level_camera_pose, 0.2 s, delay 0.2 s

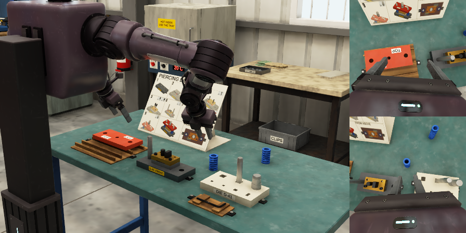R 109 548 1475, 26 85 46, 88 0 -48, 30. L -220 555 1720, 41 86 29, 58 0 -82, 110. Base. Camera 724, 0 31 95, 100 0 0
R527637619526585546588500452030 L445639680541586529558500418110 B500500500

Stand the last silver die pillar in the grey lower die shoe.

R551641603534585541578500437030
